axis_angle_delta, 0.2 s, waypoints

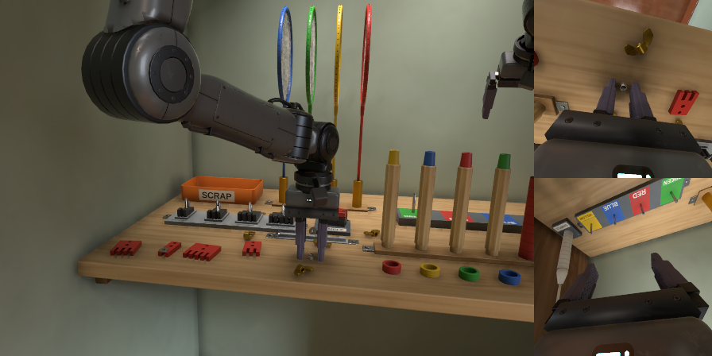R 460 -256 268, 57 -8 -82, 16 99 2, 94. L 271 130 13, 0 0 -100, 0 100 0, 27. Base. Camera -450 80 318, 96 18 -22, 19 -98 1

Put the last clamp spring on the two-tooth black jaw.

left position: 0.0 0.0 0.0; rotation: -0.27 0.90 -0.35 0.1; gripper: 0.0
base: 0.0 0.0 0.0
